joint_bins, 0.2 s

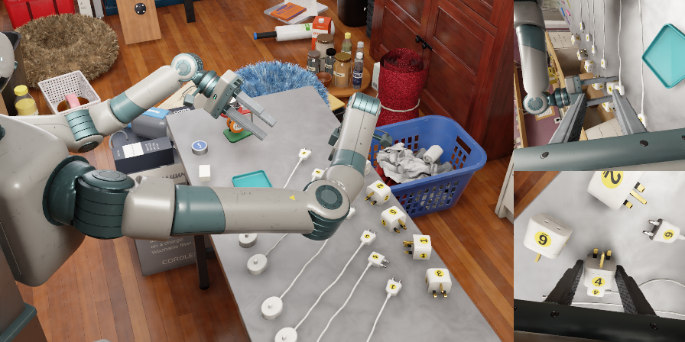R joints 63 52 -54 69 85 -94 -79, 670 -469 24, 0 26 -96, -100 -1 0, 58. L joints 57 -7 -44 78 72 -69 60, 625 -299 173, -2 -88 -48, -3 48 -88, 47. Torso joints 640. Camera -546 -887 1151, 67 35 -65, 45 -89 -2

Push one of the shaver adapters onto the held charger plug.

128 128 128 128 128 128 128 137 128 128 128 128 128 128 128 141 128
